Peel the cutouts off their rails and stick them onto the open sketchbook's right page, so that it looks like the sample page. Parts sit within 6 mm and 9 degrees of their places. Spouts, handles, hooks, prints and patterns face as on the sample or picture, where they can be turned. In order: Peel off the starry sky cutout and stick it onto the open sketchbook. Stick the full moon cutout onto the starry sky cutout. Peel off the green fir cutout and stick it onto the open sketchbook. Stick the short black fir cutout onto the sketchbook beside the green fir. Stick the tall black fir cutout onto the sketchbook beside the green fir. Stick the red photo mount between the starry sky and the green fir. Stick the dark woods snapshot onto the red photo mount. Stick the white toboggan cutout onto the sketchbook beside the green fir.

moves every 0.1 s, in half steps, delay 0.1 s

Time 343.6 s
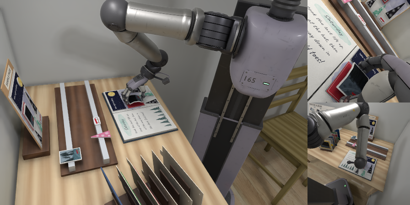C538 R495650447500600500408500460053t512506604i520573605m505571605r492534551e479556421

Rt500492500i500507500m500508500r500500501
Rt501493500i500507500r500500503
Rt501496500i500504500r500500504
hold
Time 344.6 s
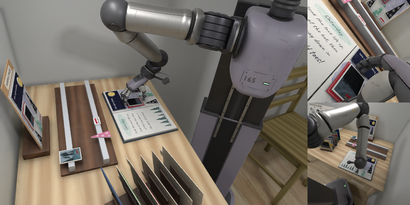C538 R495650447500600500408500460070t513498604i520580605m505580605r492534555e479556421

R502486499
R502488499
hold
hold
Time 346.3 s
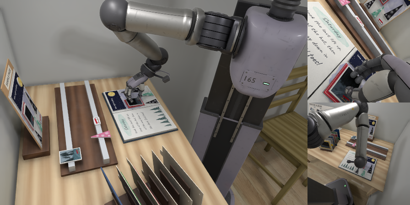C538 R495648447500600500408500460016t513524604i520553605m505553605r492534555e479555419

Rt500509498i499496499m500496499r500500499
Rt501514495i499494498m500494498r500500498
Rt500499500i500501500m500501500r500500501
Rt499493503i501504502m500504502
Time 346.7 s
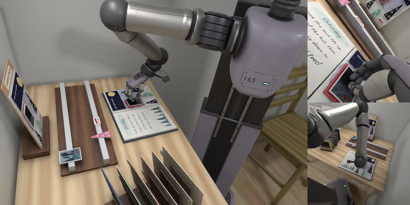C538 R495648447500600500408500460000t514536601i519547603m505547603r492534554e479555419

Ri501505502
R501500496
Rt500499500
R500500494
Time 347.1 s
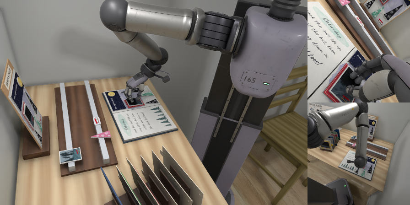C538 R495648447500600500408500460013t512526605i520552606m505552605r492534556e479555419

hold
R500500494
hold
R499500496
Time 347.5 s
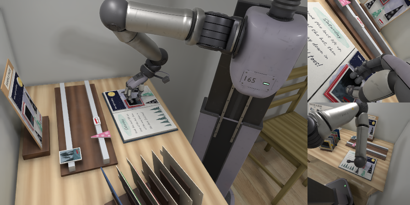C538 R494648446500600500408500460013t512527604i520552606m505552605r492534556e479555419

R499500496
R499500496
hold
R502500494
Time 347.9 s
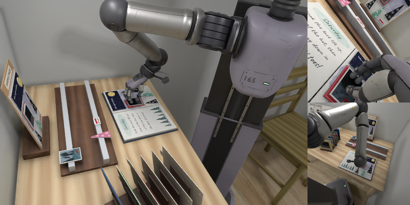C538 R494648446500600500408500460013t512527604i520552606m505552605r492534556e479554418

R502500494
R500500494
hold
R499500496
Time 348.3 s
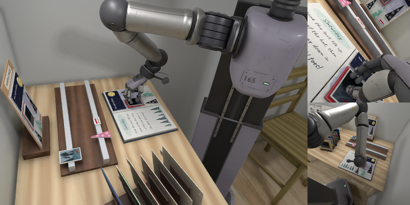C538 R494648445500600500408500460013t512527604i520552606m505552605r492534556e479554418

hold
R501500496
hold
R501502496
R501508498
R501512498
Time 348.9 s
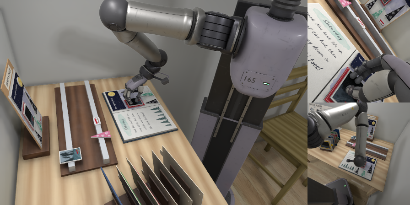C538 R494649445500600500408500460013t512527604i520552606m505552605r492534556e479554418

hold
R502502499
R502494499
R506490510
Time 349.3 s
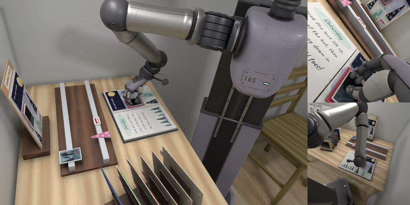C538 R494649444500600500408500460013t512527604i520552605m505552605r492534556e479554418

R511490528
R515492537
R511498530
R506506516
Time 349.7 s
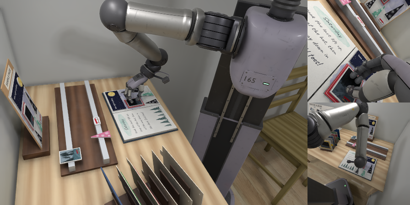C538 R495648447500600500408500460013t512527604i520552605m505552605r492534556e479555420

R503512505
R502512499
hold
R502502499500500500500
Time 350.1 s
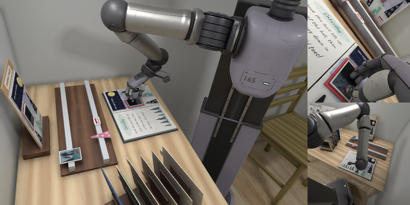C538 R495649450500600500408500460013t512527604i520552605m505552605r492534556e479556422

R502494499
R502488499
R502484499
hold
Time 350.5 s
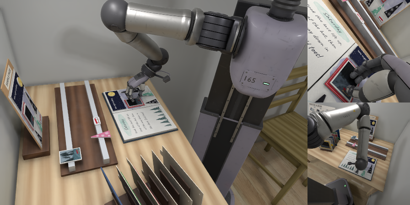C538 R495649450500600500408500460013t512527604i520552605m505552605r492534556e479556422

R501490498
hold
hold
hold
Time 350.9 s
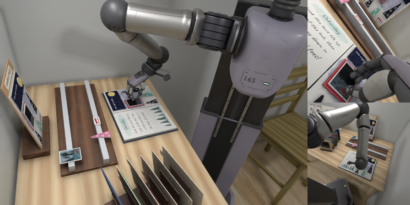C538 R495647450500600500408500460013t512527604i520552606m505552606r492534556e479556421

hold
Rt500496501i500506501m500497498
Rt500485502i498518502m499488487
Rt500473501i498528501m499485473
Rt500469498i495528498m500490466
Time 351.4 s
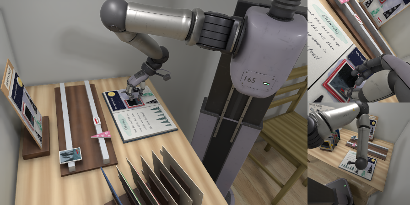C538 R495647450500600500408500460023t512518606i519564607m504544597r492534556e479556421

Rt500476497i495520496m501497475
Ri495510497m501499487
Rm501498494
Rm500500495
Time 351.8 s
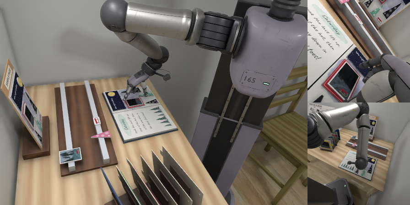C538 R495647450500600500408500460060t512490603i514588604m505537567r492534556e479556421

R501496498t500503501i499497501
R495480497t501511501i500489501
R483462493i500489501e502478463
R455452484500502500500t500512500i500488500e505462435
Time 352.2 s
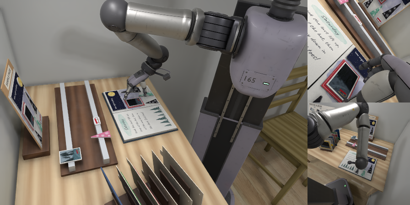C538 R495646450500600500408500461050t513496605i513581606m505537562r492534556e479556420

R425452471t500511500i500488500
R399464458500504500500t500512500i500487500
R388476447t500503500i500498500
R393488430499504502500t500509499i500493499m500500499r500500499
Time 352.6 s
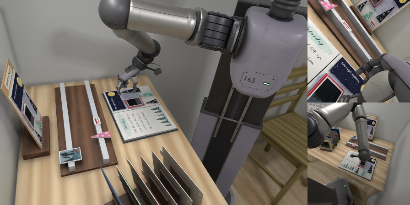C538 R484640446501600500408500462029t513510605i513566605m505537562r492534556e480550409

R404494412499504502500t500501500i500497500m500499500
R421496394499506502500t500503500i500495500
R434496383i500500501m500500501
R450496379500504500500t500512498i501489498m500500499r500500499
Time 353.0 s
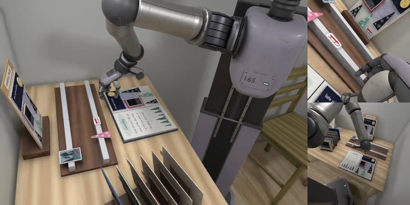C538 R469639432500600499407500464024t513513604i513563605m505536562r492534555e484542396

R461498382500504500500t500503500i500499500m500501500r500500501
R474498404t500507499i500493499r500499500
R484498429t500497501i499505501m500500501r500500501
R491498458
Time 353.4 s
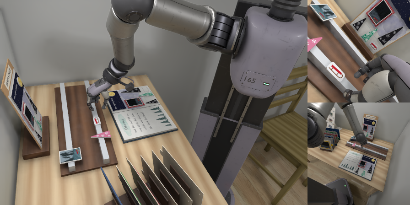C538 R463639415500600499406500466015t513520604i513558605m505537562r492534555e491536385

hold
R500498492
hold
hold
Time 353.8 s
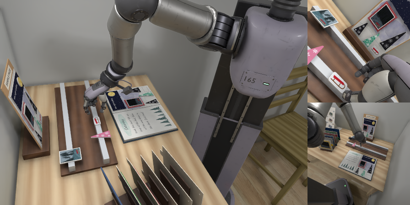C538 R462639412500600499406500466020t513517605i512562606m505536563r492534556e493534383

hold
R502504501
R502512501502500501500
R502522501
R502530501
R504534501
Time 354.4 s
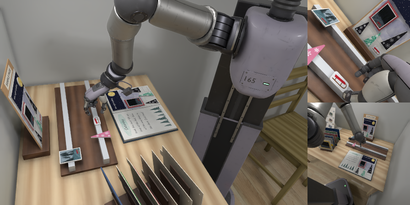C538 R462640412500600500406500466020t513517605i512562606m505536563r492534556e493535383

R504534501
R502528501
R502520501
hold
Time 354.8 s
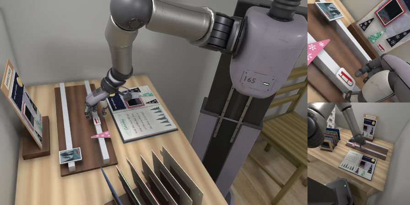C538 R462646412500600500406500466020t513517605i512562606m505536563r492534556e491540384

hold
hold
hold
Rt500506500i500495500
Ri500494500
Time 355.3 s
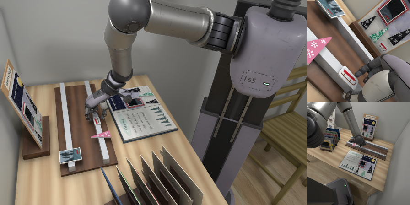C538 R462647412500600500406500466020t513517605i512562606m505536563r492534556e490541384

Rt500506500i500494500
Rt500505500i500494500
Rt500501499i500497499
Rt500505498i501494498m500500499r500500499
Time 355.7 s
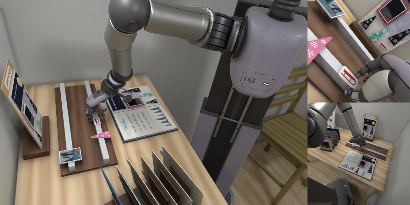C538 R462647412500600500406500466011t513523605i513556606m505536563r492534556e490541384

Rt500508497i501492497m500500497r500500497
hold
Rm500500497
Rt501507499i501494499m500500497r500500498
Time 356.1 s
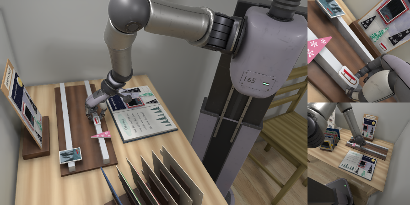C538 R462647412500600500406500466008t512524604i513554605m505537560r492534553e490541384

Rt501504500i501496500r500500498
Rt501502500i500498500m500500497r500500498
Rt501502500i500498500r500501498
Rt501503499i500497499m500500499
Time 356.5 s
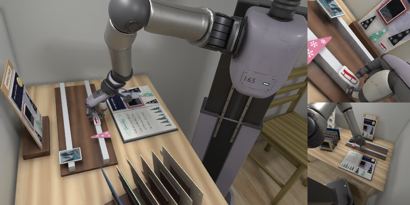C538 R462647412500600500406500466007t513525604i513553605m505537557r492534551e490541384

hold
hold
Rt500501500i500499500
Rt500499500i500501500
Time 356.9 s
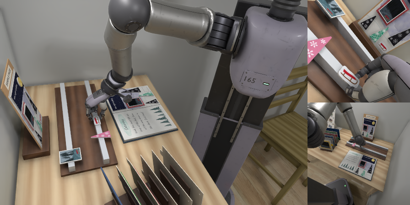C538 R462647412500600500406500466007t513525604i513553605m505537556r492535550e490541384

Rt500498500i500503500
Rt500496500i500504500
Rt500496500i500504500
hold
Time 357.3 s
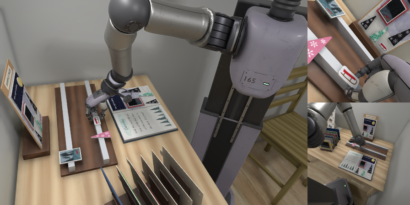C538 R462647412500600500406500466011t513523604i513556605m505537556r492535550e490541384

Ri500502500m500500502r500499503
Rm500500504r500499504
Ri500501500m500500505r500499504
Rm500500502r500500503
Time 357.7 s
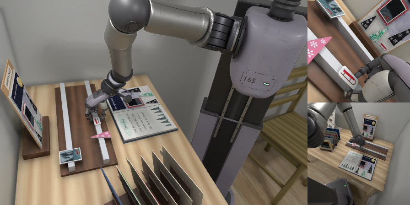C538 R462647412500600500406500466015t513520604i513559605m505536558r492534552e490541384

R503498495m500500502r500500502
R505498489m500500502
R507498483
R508500479
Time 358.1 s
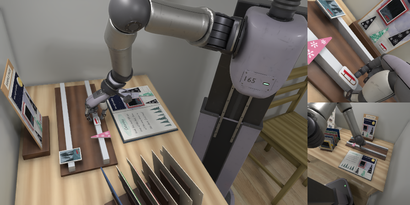C538 R462647411500600500406500466016t513520604i513559605m505536561r492534555e490541384

R509500482
R508500486
hold
hold
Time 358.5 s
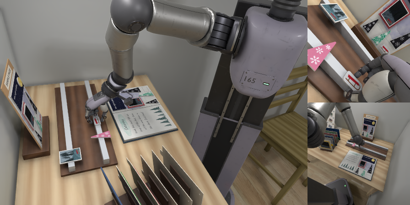C538 R463647409500600500406500466016t513520604i513560605m505536562r492534555e491540382

hold
hold
Rt500504500i500496500
hold
Ri500496500
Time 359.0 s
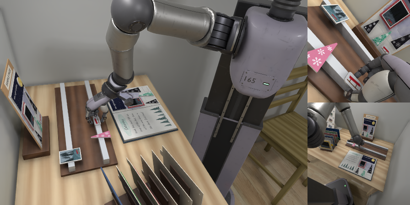C538 R463647408500600500406500466013t513521604i513558605m505536562r492534555e492540382

Rt500503500i500496500
Rt500502500
Rt501506499i501494499m500500498r500500498
Rm500500497
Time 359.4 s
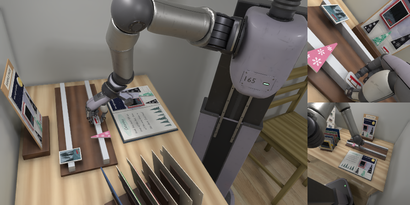C538 R463647408500600500406500466009t513524604i513554605m505536562r492534555e492540382

Rt500507498i500494498r500500497
Rm500500497
Ri500495499r500500498
Ri501495499m500500497r500500498
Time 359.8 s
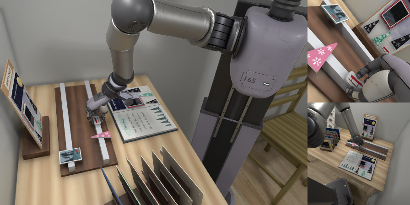C538 R463647408500600500406500466006t513526604i513552605m506536559r492534552e492540382

Rr500500498
Rm500500497r500500498
hold
hold
Rt500503499i500497499
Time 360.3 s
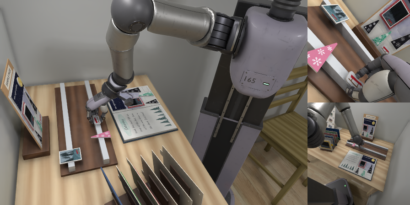C538 R463647408500600500406500466006t513526604i513552605m506537555r492534550e492540382

Rt501500500i500499500m500500501r500500501
R500496500t500501500i500499500
R500494500t500501500
R502492499i500499500
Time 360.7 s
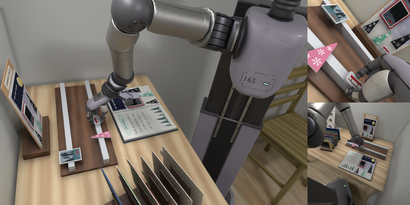C538 R463647408500600500406500466008t513524604i513553605m506536555r492534550e492540382

R502490499
R502486499
R502482501t500502499
R502478501t500502499
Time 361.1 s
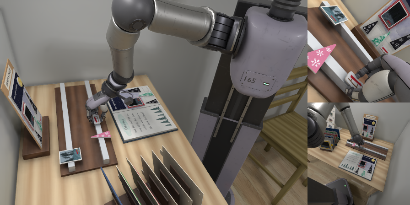C538 R463646408500600500406500466008t513524604i513554606m506536556r492534550e492539382

R502474501t500502499i501498499
R502476501t500502500
Ri501497499
hold
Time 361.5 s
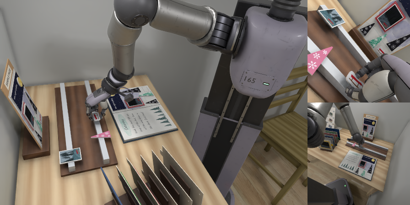C538 R463643408500600500406500466007t513525603i514553605m506536556r492534550e493536381

Ri500498499m500500506r500500505
Rm500500504r500500503
Rt500502500i499498500m500500502r500500501
Rm500500499r500501498
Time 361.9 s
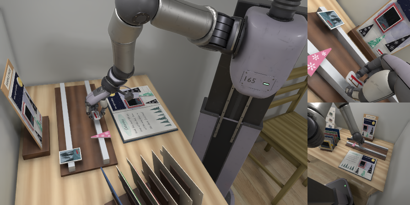C538 R463642408500600500406500466006t513525604i514552604m506536560r492534554e494535381

R507494506i500498500m500500498
R517486521t500503499i500497499
R533482546t500502500
R552484576500498500500t500501500i500499500m500500501
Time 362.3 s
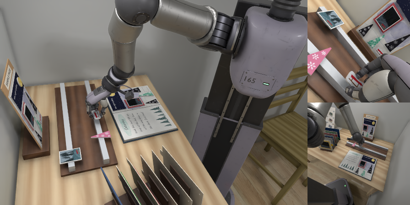C538 R464641409500600500406500466006t513526604i513552605m506536558r492535552e494535382

R567490599r500499501
R575496613m500500502
R578498618500498500500i500499500r500499502
R580498619500498500500t499500500
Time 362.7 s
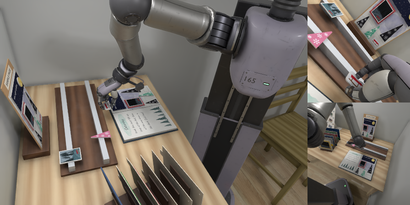C538 R472639422500600500406500465006t513526604i513552605m506536559r492534552e489538388

R580498619500496500500m499500501
R582498619
R580498619i500499500m500500501
R580498619500498500500t500501500r500500501
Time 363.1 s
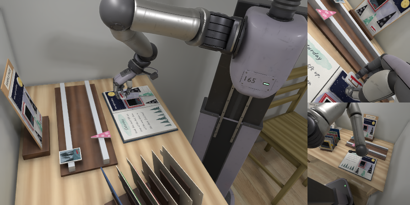C538 R484639440500600500407500463007t512525605i513553605m505536560r492534554e481548402

R580498619
R582498617502498501500
R578506612502498501500
R572522602m500500501
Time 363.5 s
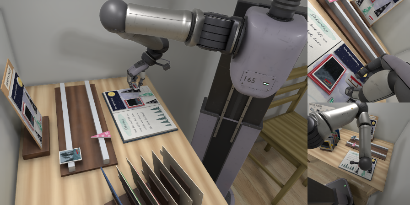C538 R496640459500600500407500462008t512524605i513553606m506536561r492534555e479557422

R555536581500496500500
R538542552
R520536526
R508524508t501501500
